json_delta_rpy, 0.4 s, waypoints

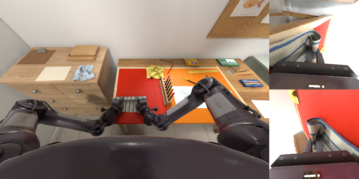R 460 -23 781, 86 31 -41, -43 -1 -90, 13. L 459 95 780, 86 -30 -40, 42 0 91, 13. Base. Head 0 56. Camera 126 1 1409, 56 0 -83, 0 -100 0

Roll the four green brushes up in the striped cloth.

{"right": {"position": {"x": 0.2, "y": -0.1, "z": 0.2}, "rotation": {"roll": 0.1, "pitch": 0.0, "yaw": 0.0}, "grip": 0.09}, "left": {"position": {"x": -0.1, "y": -0.4, "z": -0.8}, "rotation": {"roll": 0.1, "pitch": 0.0, "yaw": -0.1}, "grip": 0.09}, "base": {"forward": 0.0, "left": 0.3, "turn_left": 0.0}, "head": {"pan": -0.1, "tilt": 0.0}}
